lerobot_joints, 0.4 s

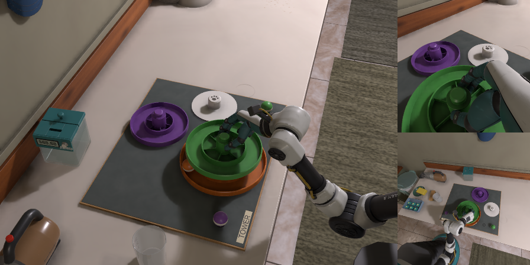R joints 28 12 119 -4 -94 70, 557 -305 100, 54 33 -77, 52 -85 0, 36, tips 15 22 124, 23 73 126, 6 72 125, -10 43 56, -22 41 51. Torso joints 312. Base. Camera 307 547 1035, 25 -65 -72, -93 -36 0
{"j1.pos": 28.1, "j2.pos": 11.8, "j3.pos": 118.8, "j4.pos": -3.9, "j5.pos": -93.5, "j6.pos": 70.3, "grip.pos": 37, "thumb_x.pos": 15.5, "thumb_y.pos": 21.6, "thumb_z.pos": 124.3, "index_x.pos": 23.4, "index_y.pos": 73.1, "index_z.pos": 125.6, "middle_x.pos": 6.3, "middle_y.pos": 72.0, "middle_z.pos": 124.9, "ring_x.pos": -9.9, "ring_y.pos": 43.2, "ring_z.pos": 55.6, "little_x.pos": -21.8, "little_y.pos": 41.5, "little_z.pos": 50.7, "t1.pos": 312.1, "forward.pos": 0.0, "left.pos": 0.0, "turn_left.pos": 0.0}

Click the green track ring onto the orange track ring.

{"j1.pos": 25.3, "j2.pos": 11.9, "j3.pos": 117.7, "j4.pos": -3.9, "j5.pos": -89.8, "j6.pos": 71.2, "grip.pos": 22, "thumb_x.pos": 20.3, "thumb_y.pos": 64.1, "thumb_z.pos": 106.2, "index_x.pos": 20.7, "index_y.pos": 48.1, "index_z.pos": 118.3, "middle_x.pos": 5.6, "middle_y.pos": 50.1, "middle_z.pos": 116.0, "ring_x.pos": -10.1, "ring_y.pos": 42.6, "ring_z.pos": 55.8, "little_x.pos": -21.0, "little_y.pos": 40.6, "little_z.pos": 51.2, "t1.pos": 311.9, "forward.pos": 0.0, "left.pos": -0.1, "turn_left.pos": 0.0}
